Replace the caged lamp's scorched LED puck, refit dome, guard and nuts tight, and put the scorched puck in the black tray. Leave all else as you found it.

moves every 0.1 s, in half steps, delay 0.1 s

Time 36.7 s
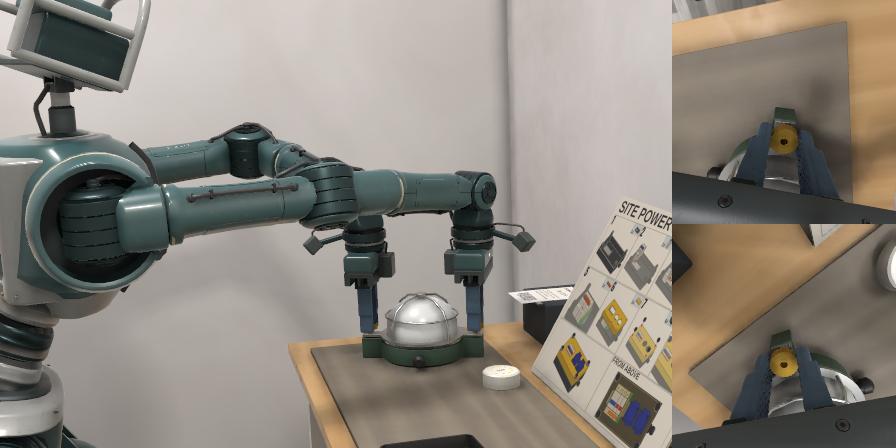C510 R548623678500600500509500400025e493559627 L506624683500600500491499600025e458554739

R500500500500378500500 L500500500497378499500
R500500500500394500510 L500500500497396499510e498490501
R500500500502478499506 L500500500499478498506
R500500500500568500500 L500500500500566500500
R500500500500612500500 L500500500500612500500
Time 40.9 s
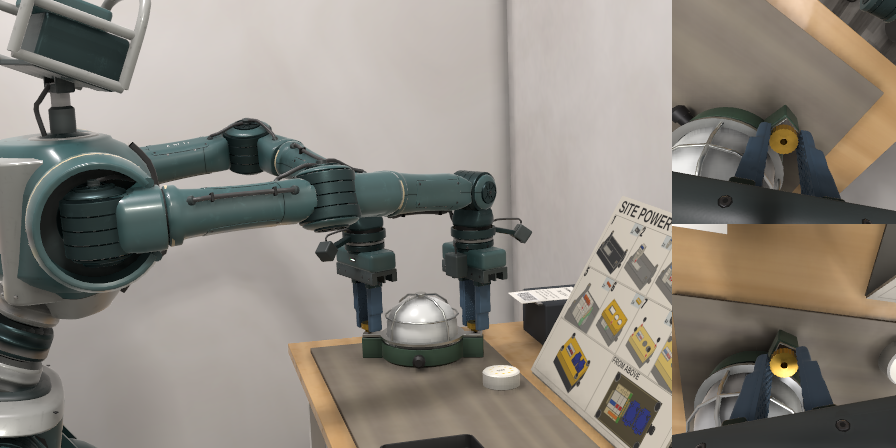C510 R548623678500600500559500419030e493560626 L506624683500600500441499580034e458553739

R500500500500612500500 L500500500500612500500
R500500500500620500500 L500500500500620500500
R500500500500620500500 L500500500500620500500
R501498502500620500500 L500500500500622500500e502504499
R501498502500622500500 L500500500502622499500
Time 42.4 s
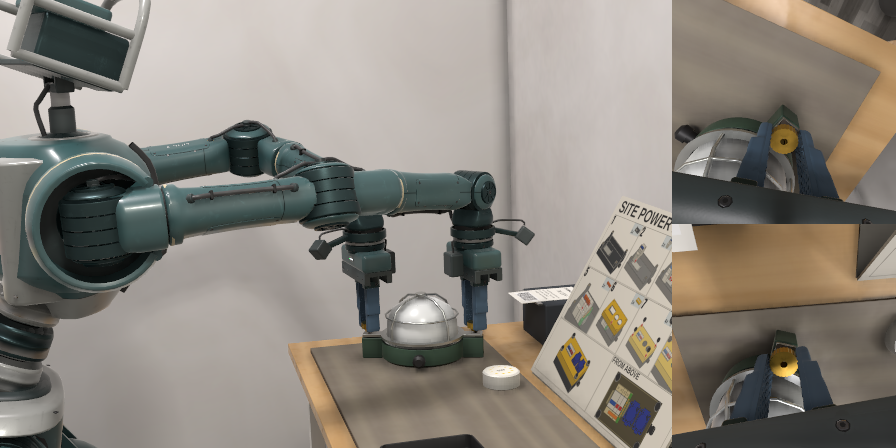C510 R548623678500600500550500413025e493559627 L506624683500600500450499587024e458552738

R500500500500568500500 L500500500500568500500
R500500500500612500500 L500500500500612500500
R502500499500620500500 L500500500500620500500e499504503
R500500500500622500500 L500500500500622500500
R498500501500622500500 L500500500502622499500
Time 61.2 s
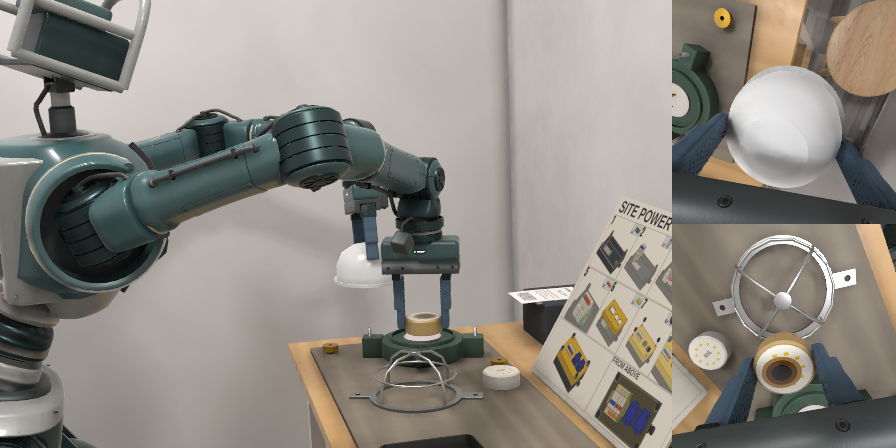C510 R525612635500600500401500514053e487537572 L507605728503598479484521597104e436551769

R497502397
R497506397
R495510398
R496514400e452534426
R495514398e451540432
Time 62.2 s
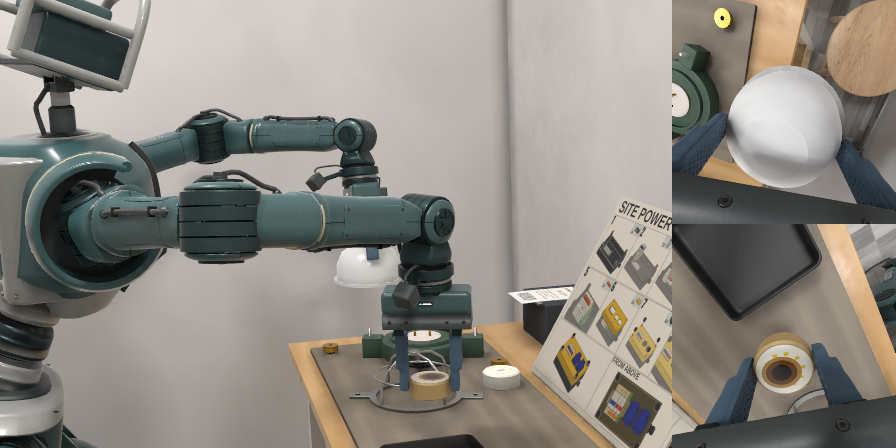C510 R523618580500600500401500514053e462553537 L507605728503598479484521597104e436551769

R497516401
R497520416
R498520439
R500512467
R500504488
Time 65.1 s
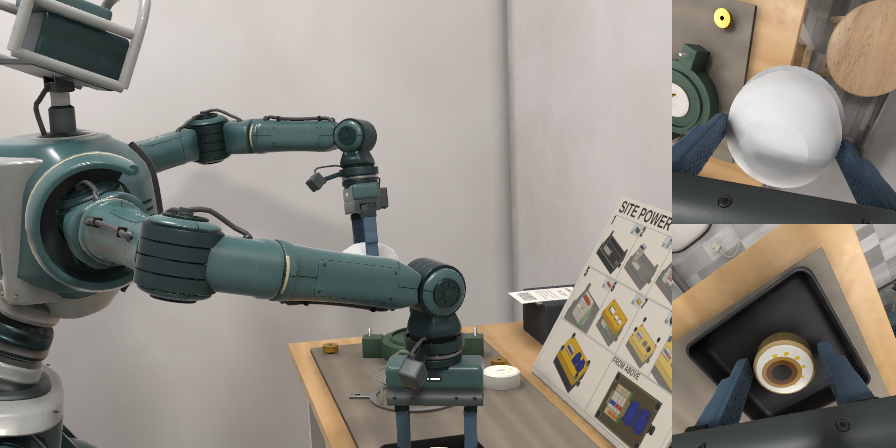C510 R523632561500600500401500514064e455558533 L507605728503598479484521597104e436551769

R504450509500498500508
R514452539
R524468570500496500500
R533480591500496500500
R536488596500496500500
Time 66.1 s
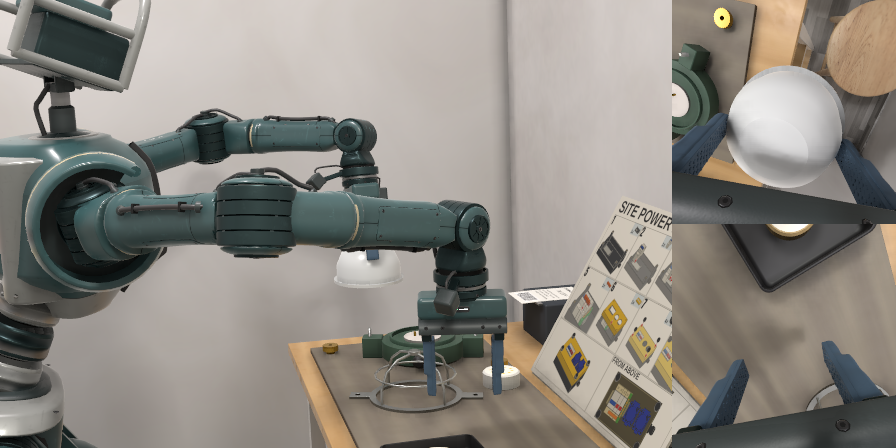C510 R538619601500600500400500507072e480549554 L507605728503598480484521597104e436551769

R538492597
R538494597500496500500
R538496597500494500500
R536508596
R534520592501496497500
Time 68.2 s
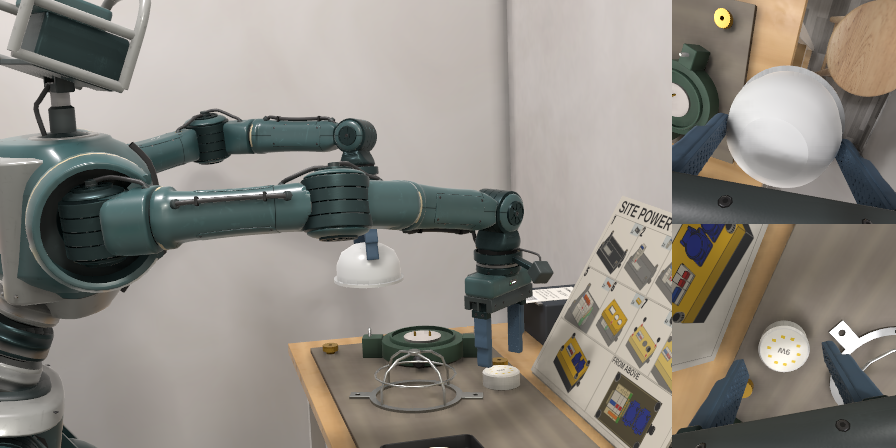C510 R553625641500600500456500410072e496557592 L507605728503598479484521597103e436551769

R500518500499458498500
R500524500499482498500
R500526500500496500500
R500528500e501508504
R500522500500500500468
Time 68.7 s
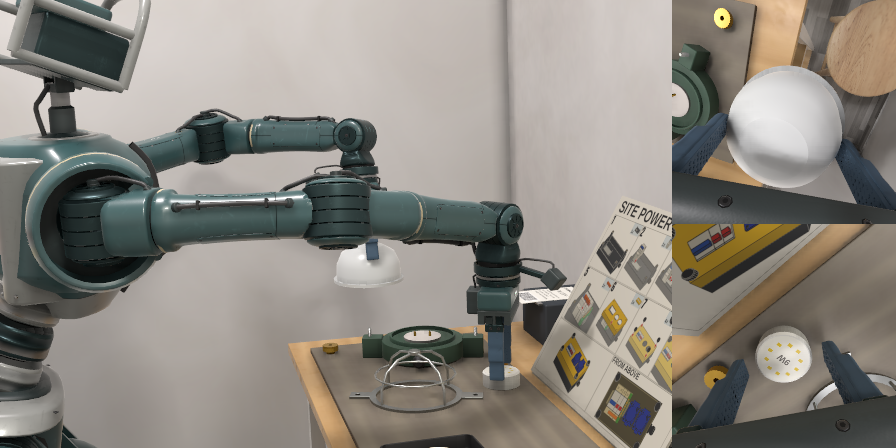C510 R553631641500600500474500403072e497560593 L507605728503598479484521597103e436551769

R500510500
hold
hold
hold
hold
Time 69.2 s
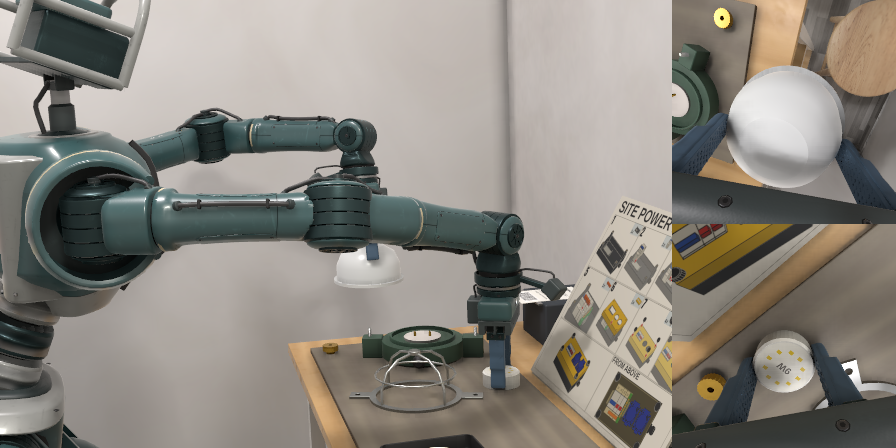C510 R553633641500600500474500403053e497560593 L507605728503598479484521597103e436551769

hold
hold
R498470501
R494444509500502500500
R477440534500514500500
R460452562500524500500
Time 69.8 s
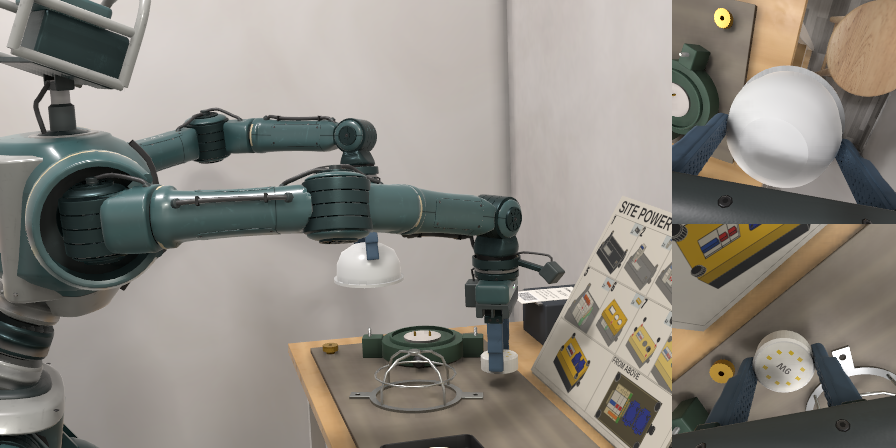C510 R550623646500600500468500405052e497556593 L507605728503598480484521597103e436551769

R448462582500530500500
R443470585501534502500
R443474588501534502500
R441476589500534500500
R439484590500536500500e495478558
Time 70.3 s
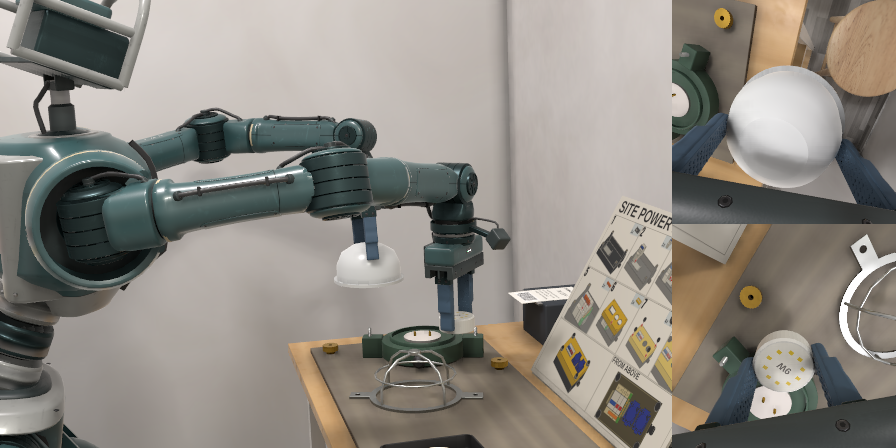C510 R534615669501600500440500420052e496550603 L507605728503598480484521597103e436551769

R445496584501534502500
R461520561501524502500
R479538533500512500500
R492532510500506500500
hold
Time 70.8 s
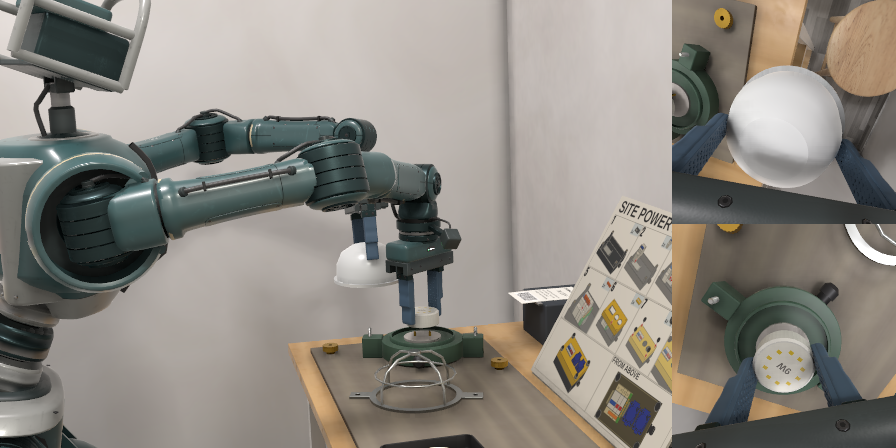C510 R527621680500600500428500430052e496550613 L507605728503598480484521597103e436551769

hold
hold
R500500500
R501504502
R501508502500498500500
R501510502
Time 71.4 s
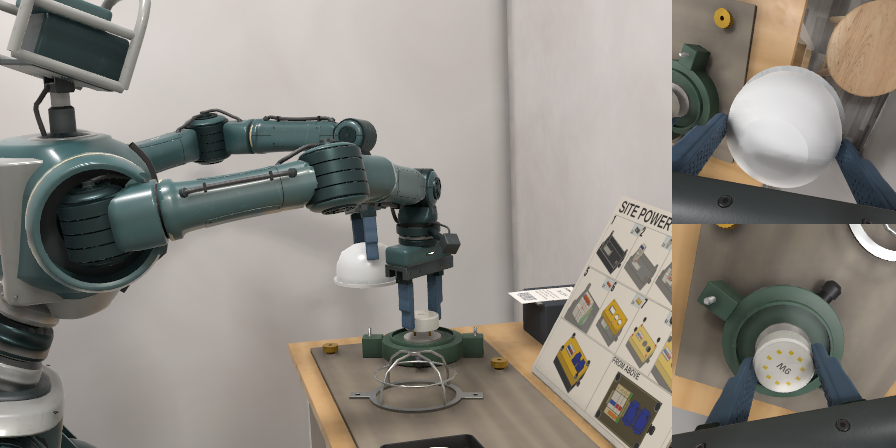C510 R527622681500600500429500430052e496551613 L507605728503598479484521597103e436551769

R500508500
R500508500
R500510500
R500510500
R500510500
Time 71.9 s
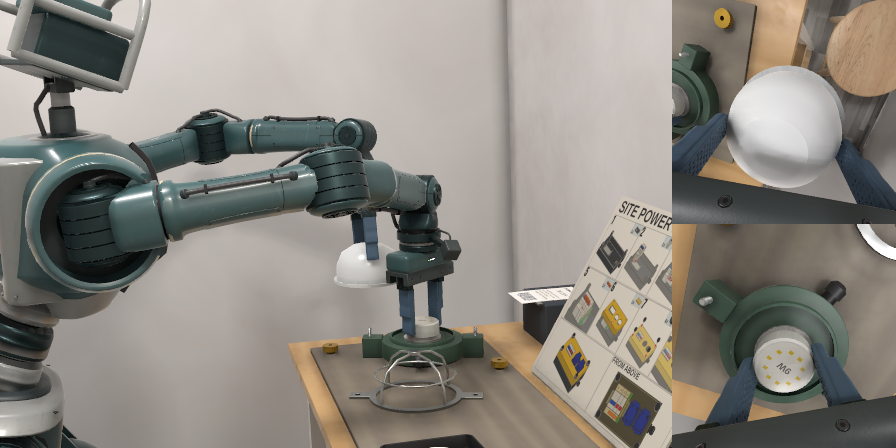C510 R527624681500600500429500430052e496553614 L507605728503598479484521597103e436551769

hold
hold
hold
R500504500500500500514
hold
hold
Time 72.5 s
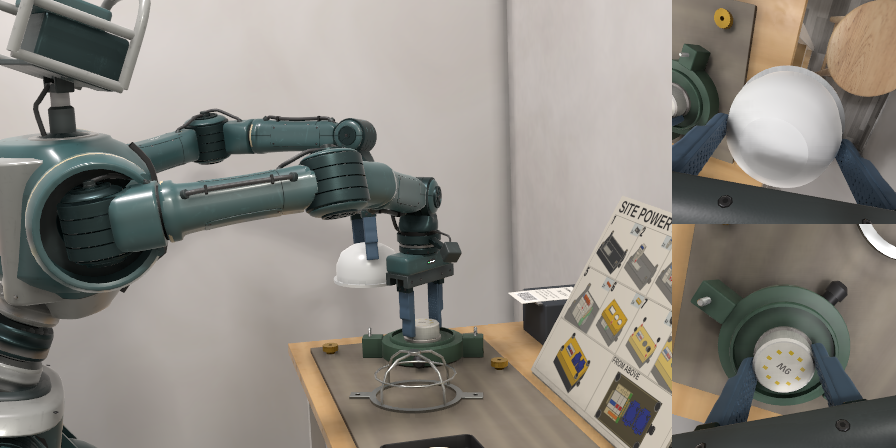C510 R527625681500600500429500430062e496553614 L507605728503598479484521597103e436551769

hold
R499486498 L506500487
R499462496 L515500461e522492479
R496450476500512500468 L527502435e539490460
R493460442500532500500 L534500418
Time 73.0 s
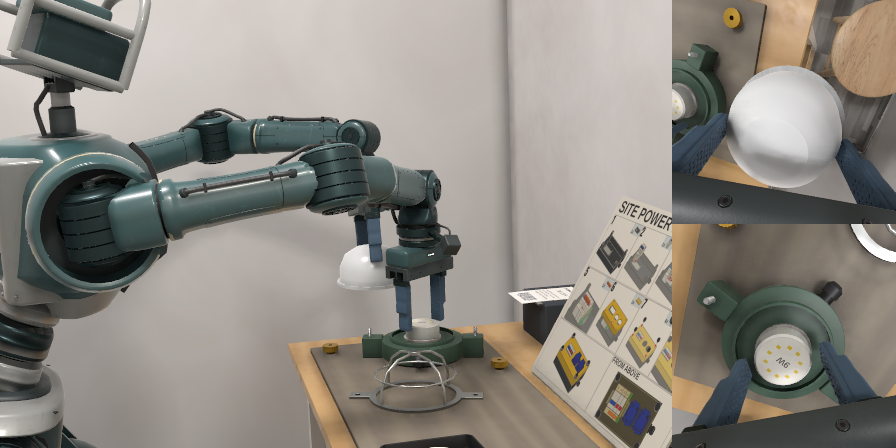C510 R527619679500600500427500432066e496549611 L510605720503598479484521597103e441550765

R491476417500546500500 L537502411
R488484405500552500500 L538502408
R486488402501554502500 L536504409
R487490401501554502500 L538502408e543502427
R489492402498554501500 L537502411e541500420
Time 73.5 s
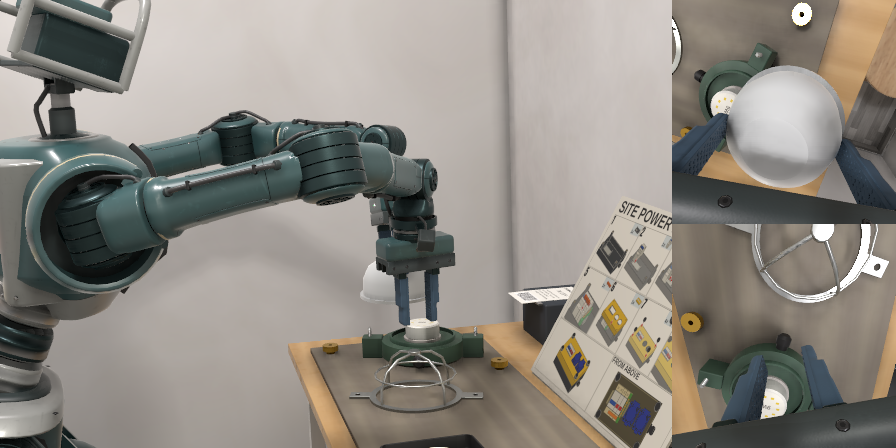C510 R524614651501600501403501477034e493543586 L521606693503598480484521597103e454551746

R487490403498554501500 L535504415e538500415
R487492411501550502500 L529514431
R490492423501542502500 L518526455
R495496448498528501500 L509538477
R497498478498514501500 L506544494
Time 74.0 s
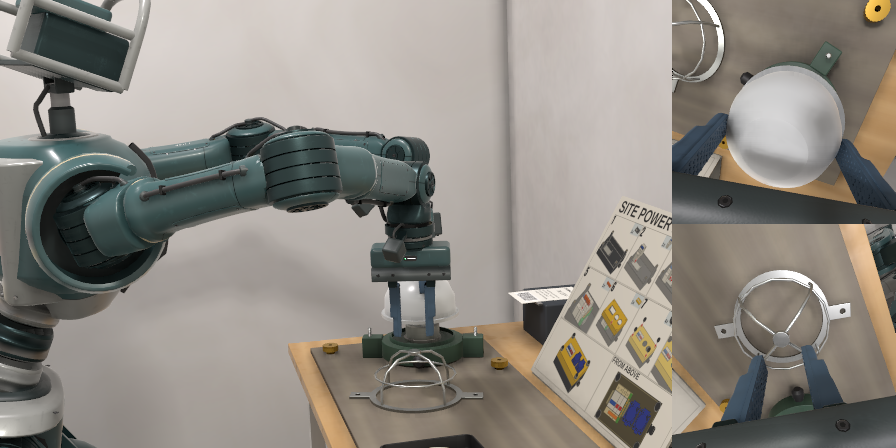C510 R522612632500600501401500513034e486542566 L526611680503598480484521597103e461554731

L502534499
L499516503
hold
R500500500
hold
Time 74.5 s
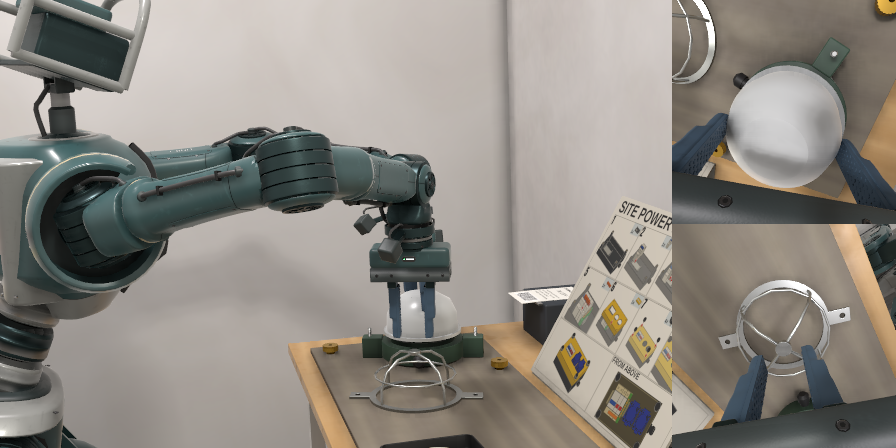C510 R521612632500600500401500515034e486542566 L527616680504598480484521597103e461557731

R500506500 L500502500
R499518498499498498500 L500504500
R498526497 L500508500
R499524498 L500510500
R502520499 L500510500
R500520500 L500508500
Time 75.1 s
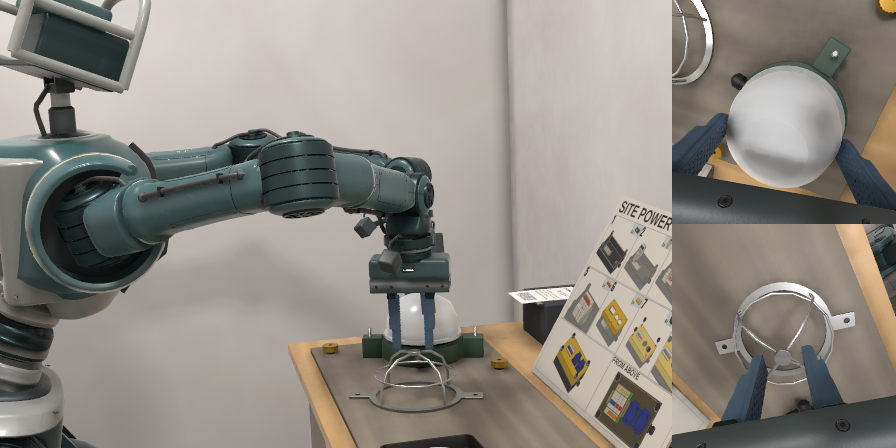C510 R521617631501600500401501514034e487544566 L527618680504598480484521597103e461558731

R500516500e502498503 L500506500
hold
hold
hold
R500500500500500500476
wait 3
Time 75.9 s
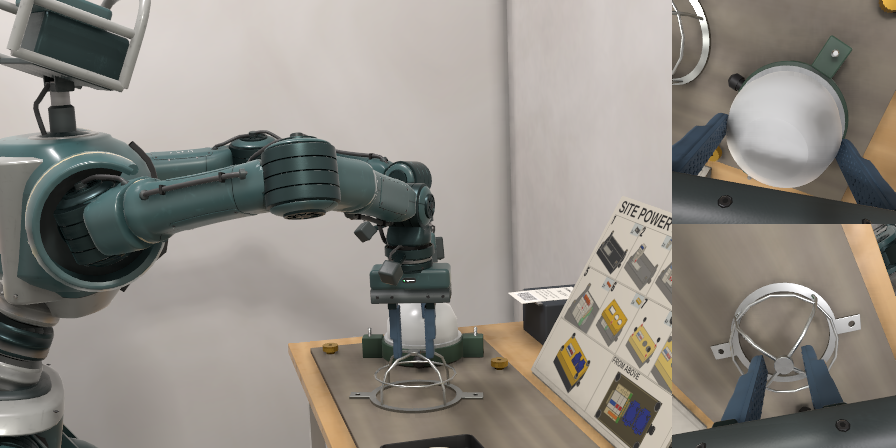C510 R521619631501600500401501514034e487544567 L527619680504598480484521597103e461558731

hold
hold
hold
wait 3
L500502500500500500510
hold
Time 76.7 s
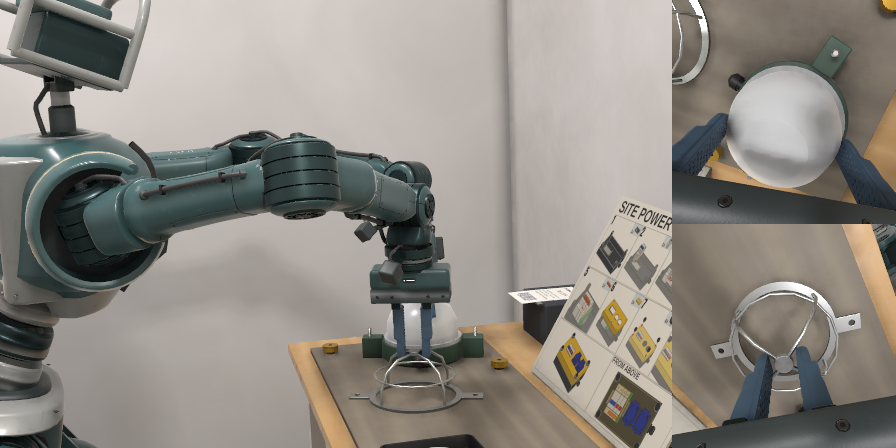C510 R521619631501600500401501514024e487544567 L527619680504598480484521597103e461558731

hold
hold
R500484500 L499486503
R500454500 L497464507
R501426509 L493448514500500500460
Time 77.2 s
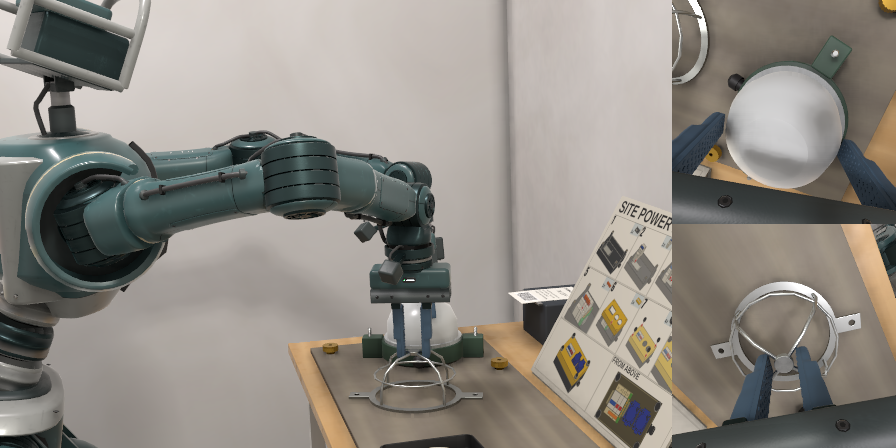C510 R521617631500600500401500514024e486542566 L527617681504598480484521597110e461557731

R503412522 L483446521501502502460
R506412542 L463460534504506502460e480466546
R507418562 L437480551507512500460
R509436580 L421496561510516501460
R510462596500500500500 L416506565513518501460
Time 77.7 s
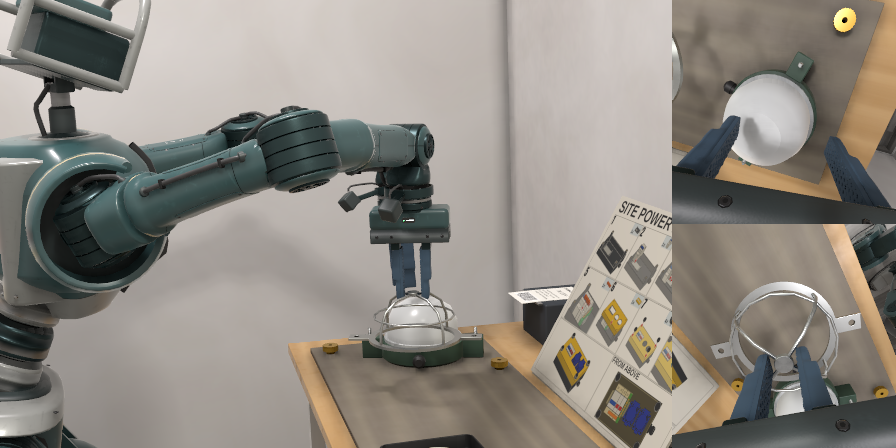C510 R523595642500600500401500514024e488534577 L516607690502599483490517598073e454549746

R514484606 L415512563513518501468
R514494608 L416518562513518501500e450490569
R512498607 L416520562513518501500e446490564
R513500604 L416520562510518501500e442494562
R513512585 L421518559510516501500
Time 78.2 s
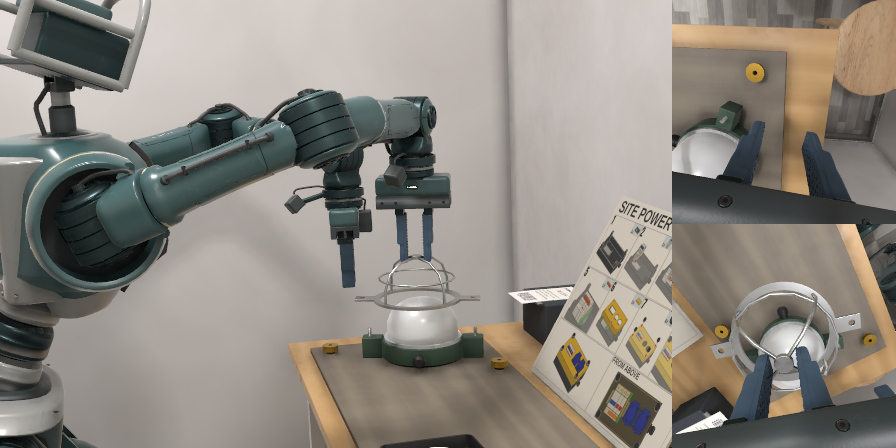C510 R526592670500600500401500514024e492534605 L494611707501600494507506600037e440547765

R509532554 L432516549510514501500
R505548523 L453512533508510502500
R503554505 L479504516
R500544500 L495500503501502502500
hold
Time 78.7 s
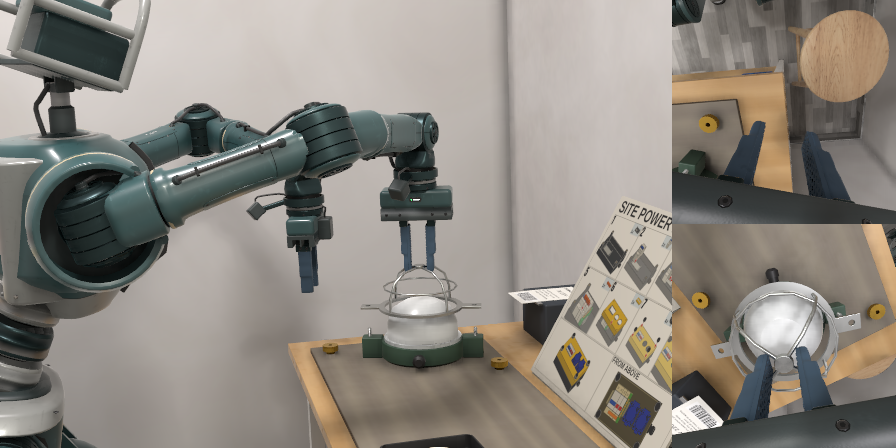C510 R527603680500600500401500514024e494540612 L481614716500600500516500599037e432547772

hold
R502498499
hold
R500502500
R498504501
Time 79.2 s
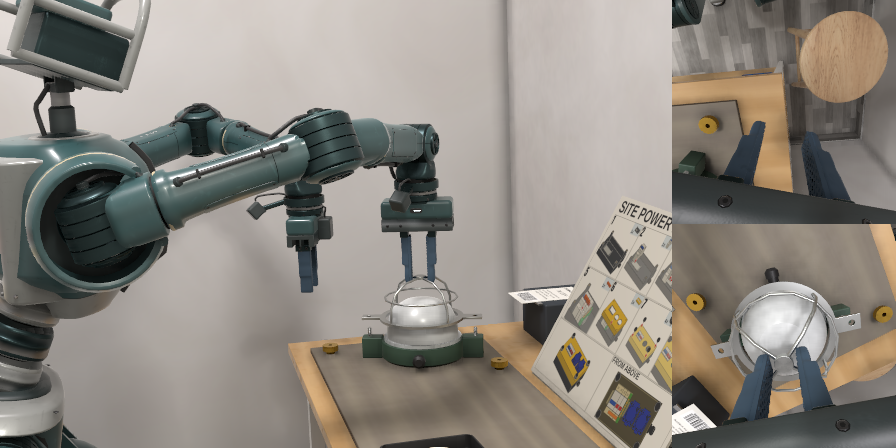C510 R527604680500600500401500514024e494540612 L481614716500600500516500599037e432547772

R498508501
R500510500
R500510500
R500508500
R500508500
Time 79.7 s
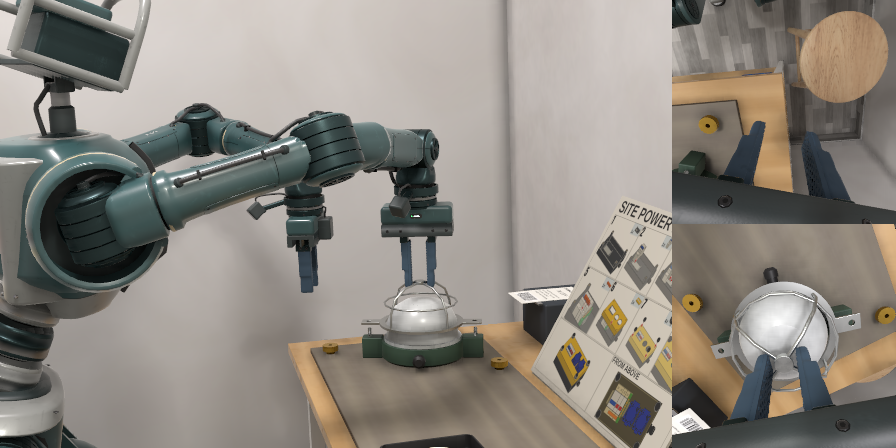C510 R527606681500600500401500514024e494542613 L481614716500600500516500599037e432547772

R500508500
R500508500
R500510500
R500510500
R500510500
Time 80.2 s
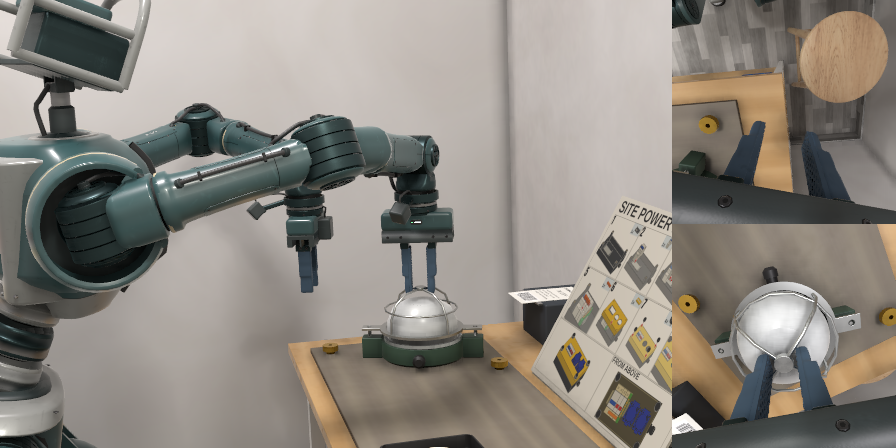C510 R527609681500600500401500514024e494543613 L481614716500600500516500599037e432547772

R500508500
R500508500
R500506500
hold
hold
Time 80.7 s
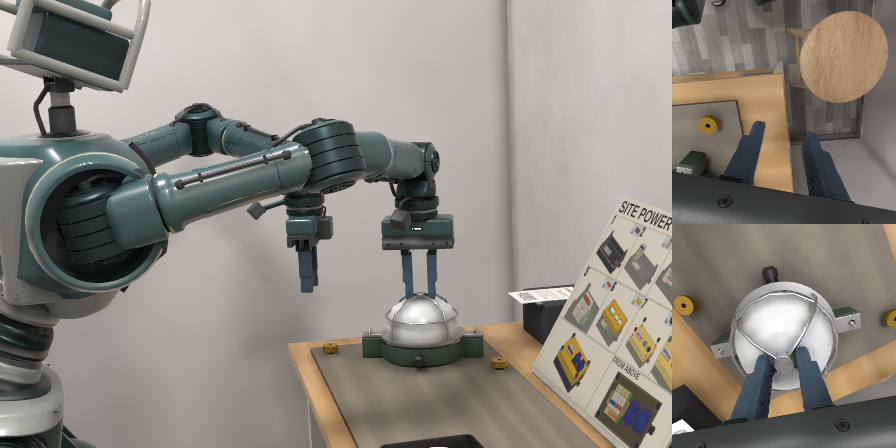C510 R527611681501600500401501514024e494544613 L481614716500600500516500599037e432547772

R500504500500500500512
hold
hold
hold
R503488498499498503500 L503506491
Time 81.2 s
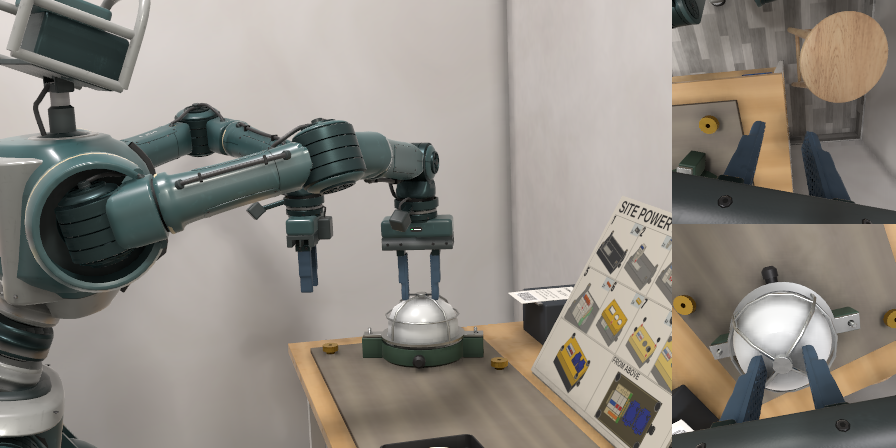C510 R527611681501600500401501514036e494544613 L481614716500600500516500599037e432547772

R509466492499492503500 L509512470
R531458478500470500500 L514518452
R561476455501440497500 L517520446
R579508441500424500500 L519522445
R579534441500422500500 L519522445e539504460
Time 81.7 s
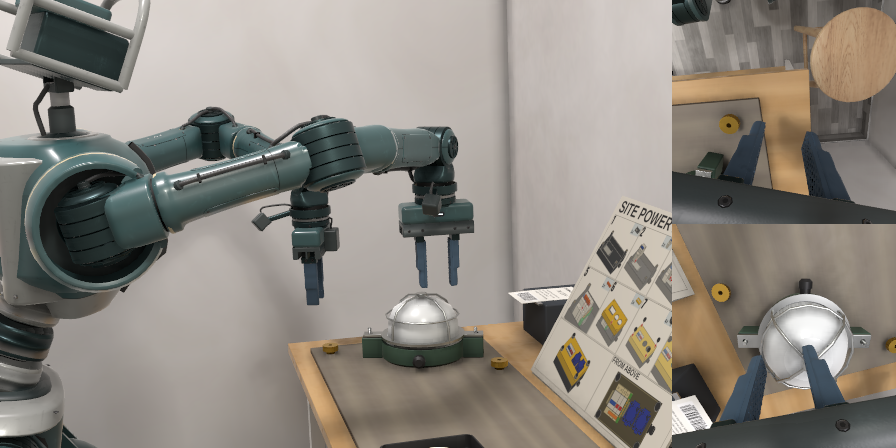C510 R538606672500600500403500477036e495545610 L485619704500600500516500599037e441550764

R572554446500428500500 L516522444
R565570453500436500500 L516520444
R552576463499446498500 L516524451
R537570473501460497500 L514530462
R523550485501476497500 L506526477
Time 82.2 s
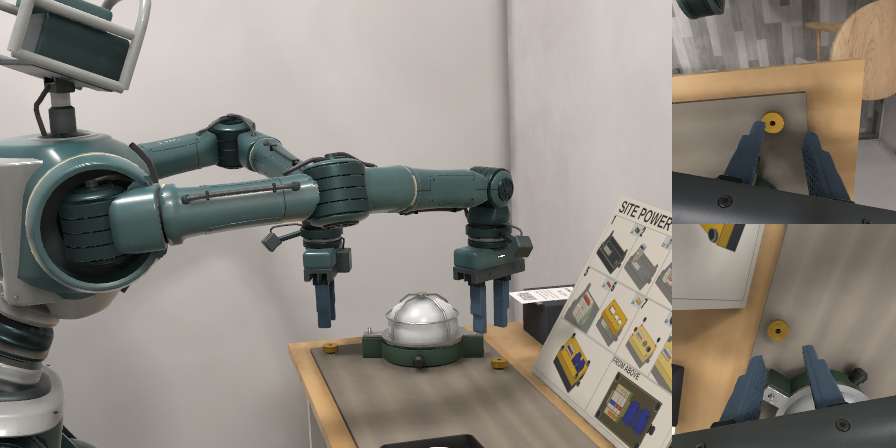C510 R554624660500600500430500429036e496558613 L489626690499600500516500599037e450553753

R510522493 L502512489
hold
R500498500500500500500
hold
hold
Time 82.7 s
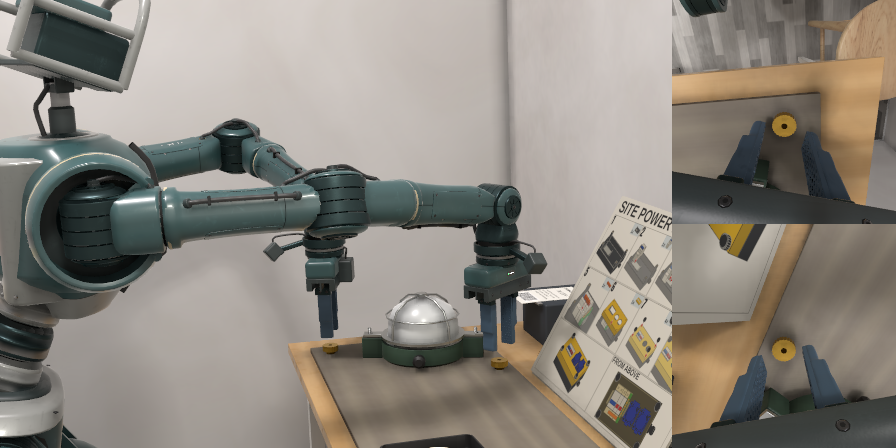C510 R555626660500600500432500427036e496560614 L489627690500600500516500599037e451554752

R500512500 L500514500
R500524500 L500526500
R502528499 L500528500
R500522500 L500520500
R500520500 L500518500
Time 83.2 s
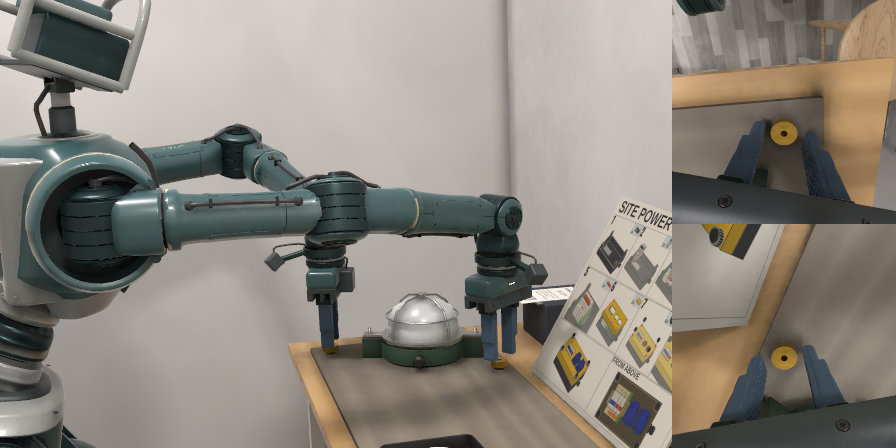C510 R555631660500600500432500427036e496563614 L489632690500600500516500599037e452557752

R500518500 L500518500
R500512500 L500512500
hold
hold
R500500500500500500479 L500500500500500500478
hold
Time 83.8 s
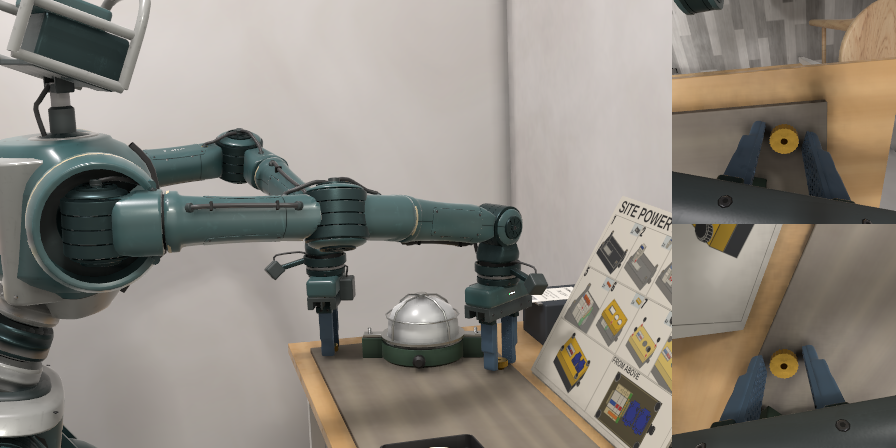C510 R555633660500600500432500427036e496564615 L489634690500600500516500599037e452558752

hold
hold
hold
hold
R499478503500496500500 L500478500e498482501
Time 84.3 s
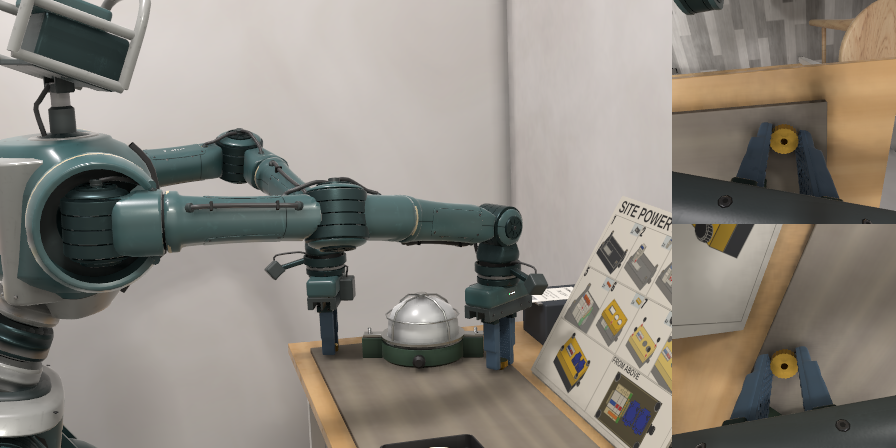C510 R555633660500600500432500427024e496564615 L489634690500600500516500599024e452558752

R499458506500488500500 L503456498e497468502
R497450509500462500500 L516438492
R494456516500436500500 L530438487500498500500
R491462523500424500500 L546458482
R490468528500430500500 L557482477
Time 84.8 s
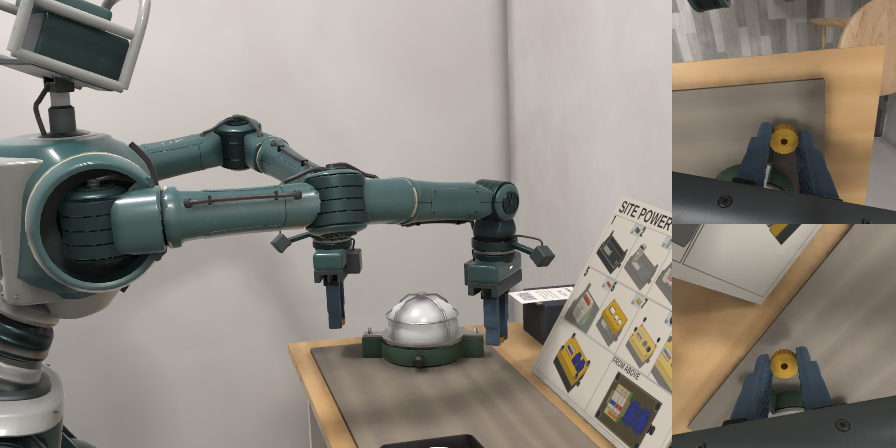C510 R554622663500600500467500406024e496559615 L495621687500600500515500599024e453551748

R485482543500458500500 L558498476
R481492555500484500500 L551502479
R478498558 L530502487
R481502551
R489504531
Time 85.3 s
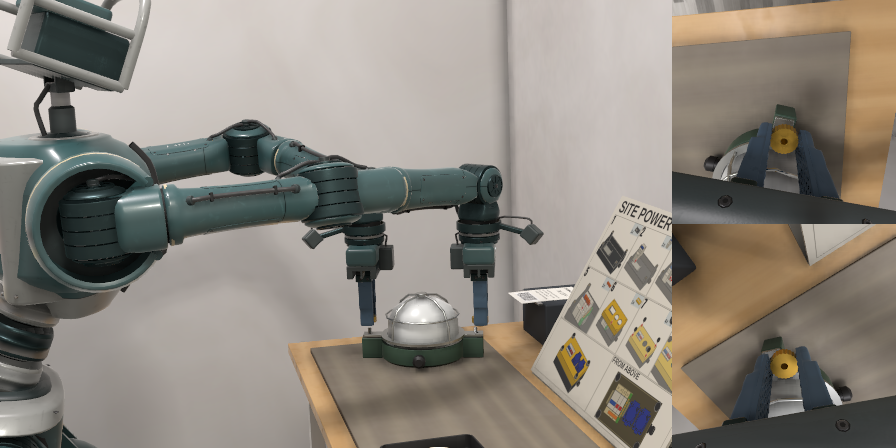C510 R549620676500600500486500401024e493559626 L506621683500600500515500599024e458553739

R496502512
hold
hold
hold
R500502500 L500502500
R500504500 L500504500
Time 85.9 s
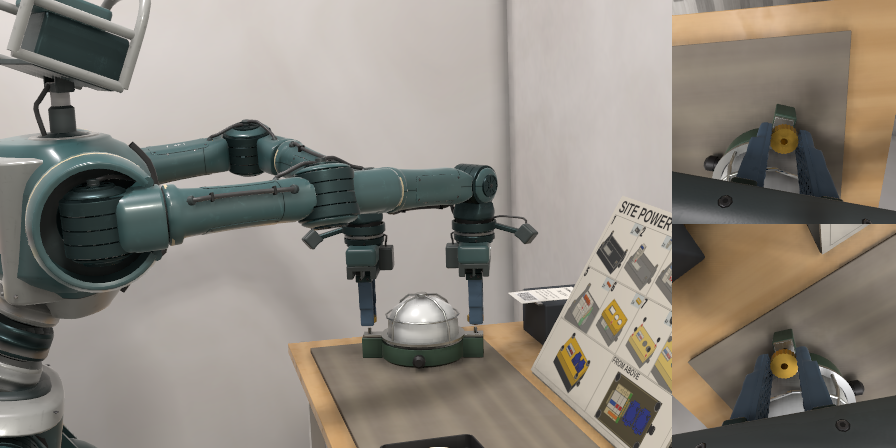C510 R549620678500600500485500401024e493559627 L506621683500600500515500599024e458554740

R500506500 L500506500
R499508498 L500508500
R499510498 L500510500
R500510500 L500510500
L500506500
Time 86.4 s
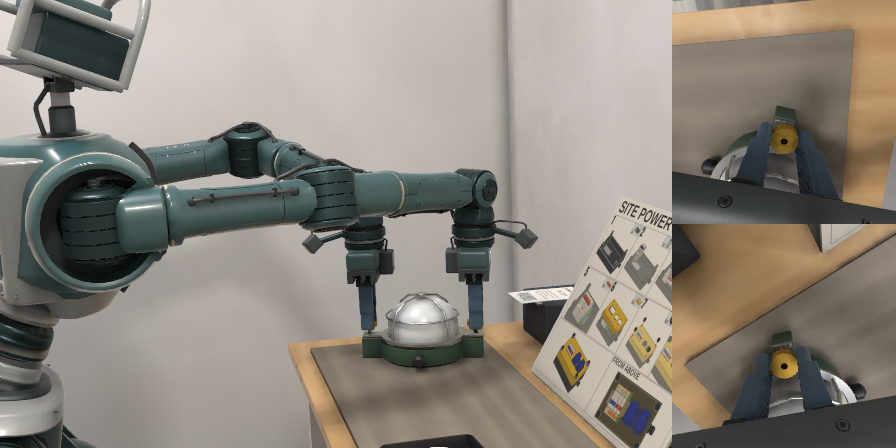C510 R548623678500600500485500401024e493560627 L506624683500600500515500599024e458555739

hold
hold
R501500502500550500500 L500500500500550500500e500500500
R501500502500600500500 L500500500500600500500
R501500502499620498500 L500500500502620499500e502504499
R501500502500606500510 L500500500502604499510
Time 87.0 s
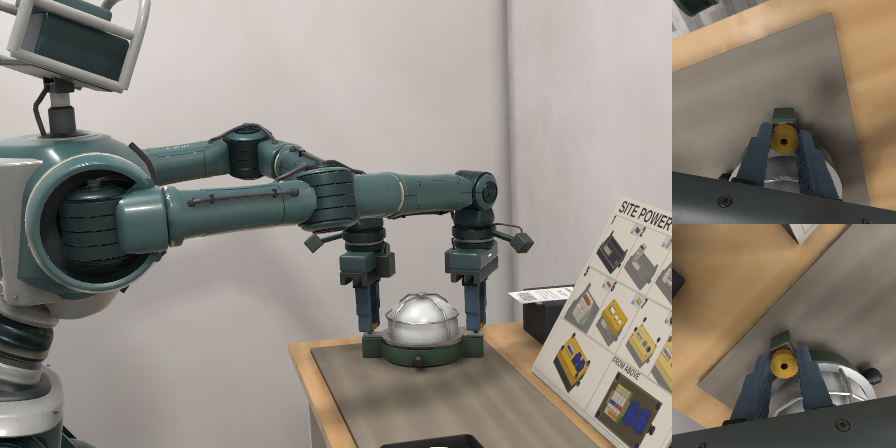C510 R548623678500600500434500425024e493560627 L506624683500600500566500575024e458556740

R500500500500524500507 L500500500500522500507
R500500500500434500500 L498500501500432500500e498492501
R500500500500388500500 L498500501500388500500
R500500500500380500500 L500500500500378500500
R500500500500378500500 L502500499500378500500e499492498
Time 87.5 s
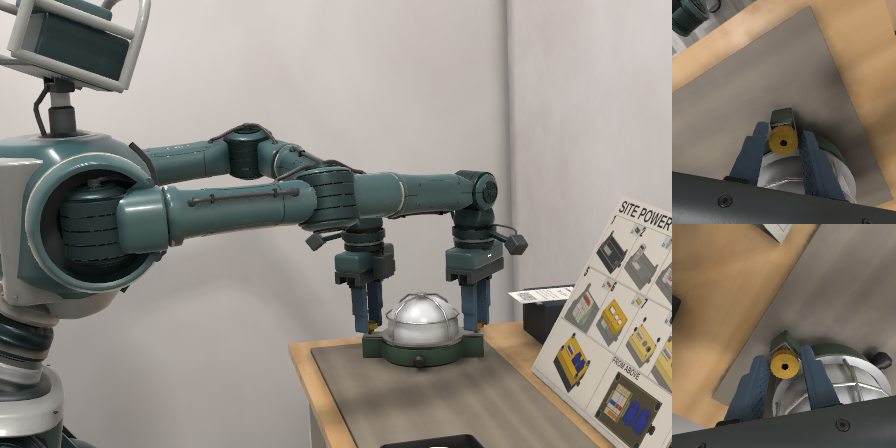C510 R548623678500600500465500406031e493560627 L505624683500600500535500594031e458555740

R500500500500378500500 L502500499498380501500
R500500500500378500500 L500498500497378499500e498488501
R500500500500396500484 L498500501498394501484
R500500500500478500500 L500500500500478500500
R499500498500568500500 L500500500502568499500e500500500
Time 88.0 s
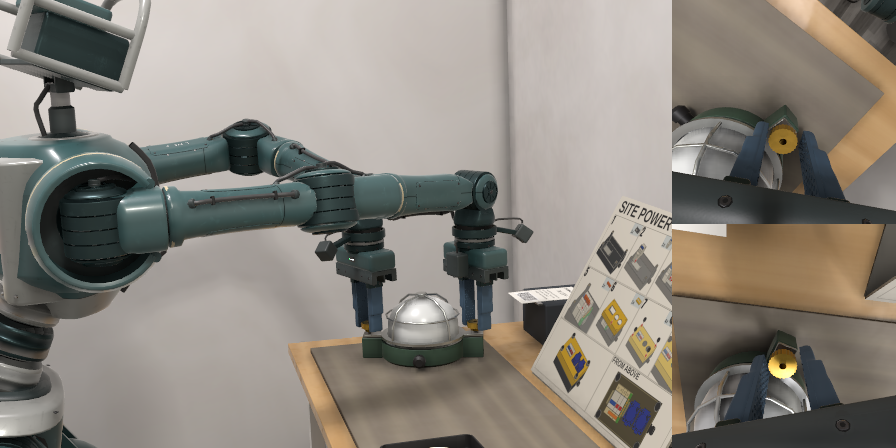C510 R548622678499600500555500416025e493561628 L506624683500600500445500583025e458553739

R501502497500614500500 L500502500502612499500
R501502497500622500500 L500502500502622499500
R502502499499620498500 L500502500502622499500e499508503
R502502499500620500500 L500502500503622501500
R500502500500622500500 L499502498503622501500
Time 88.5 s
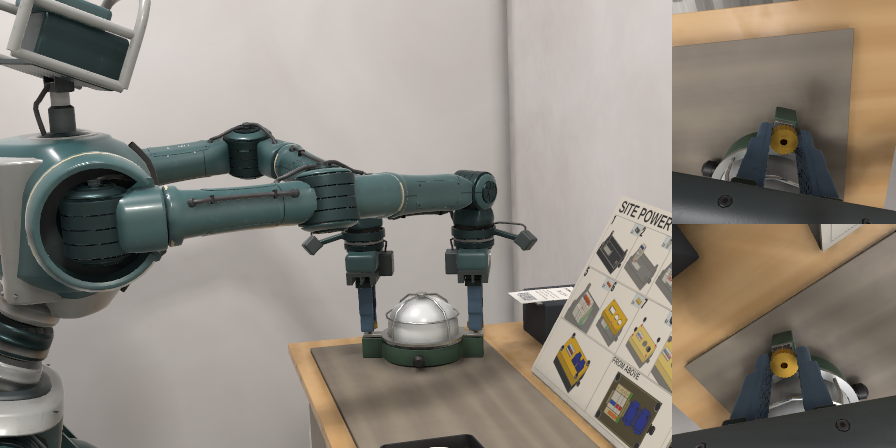C510 R548623678500600500452500412024e493560627 L506624683500600499548500588024e458555740

R500502500498606501510e499492506 L499500498503606501510e501506497
R500502500500524500507 L499500498500522500507
R503502501500434500500 L499500498500432500500e501492497
R500500500500388500500 L500500500500388500500
R498500501500378500500 L500500500500380500500e501492497
